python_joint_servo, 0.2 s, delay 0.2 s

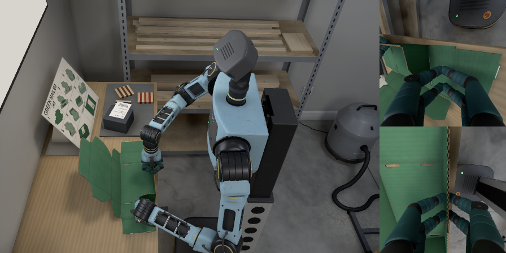R joints 29 32 -64 111 40 -95 -122, 344 -90 48, 0 0 -100, -99 -12 0, 0, tips 19 0 127, 19 13 128, -19 13 128, -19 1 127. L joints -7 30 -20 112 50 -74 -58, 369 120 38, 11 -52 -85, -9 84 -53, 0, tips 19 3 129, 19 -6 130, -19 -4 130, -19 5 130. Torso joints 786. Base. Camera 270 917 1324, -6 -71 -70, -100 2 6
right.servo_j([0.501, 0.554, -1.114, 1.945, 0.692, -1.654, -2.124])
right.gripper.move(0.000)
right.move_thumb(0.019, 0.000, 0.127)
right.move_index(0.019, 0.013, 0.128)
right.move_middle(-0.019, 0.013, 0.128)
right.move_ring(-0.019, 0.001, 0.127)
left.servo_j([-0.114, 0.519, -0.346, 1.953, 0.880, -1.292, -1.017])
left.gripper.move(0.000)
left.move_thumb(0.019, 0.003, 0.129)
left.move_index(0.019, -0.006, 0.130)
left.move_middle(-0.019, -0.004, 0.130)
left.move_ring(-0.019, 0.005, 0.130)
torso.move(0.786)
base.move(0.000, 0.000, 0.000)

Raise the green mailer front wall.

right.servo_j([0.498, 0.550, -1.120, 1.931, 0.684, -1.641, -2.129])
right.move_thumb(0.019, 0.020, 0.113)
right.move_index(0.019, -0.025, 0.099)
right.move_middle(-0.019, -0.024, 0.100)
right.move_ring(-0.019, 0.032, 0.098)
left.servo_j([0.129, 0.523, -0.349, 1.770, 0.859, -1.399, -1.065])
left.gripper.move(0.001)
left.move_thumb(0.019, -0.002, 0.125)
left.move_index(0.019, 0.006, 0.123)
left.move_middle(-0.019, 0.008, 0.123)
left.move_ring(-0.019, -0.007, 0.123)
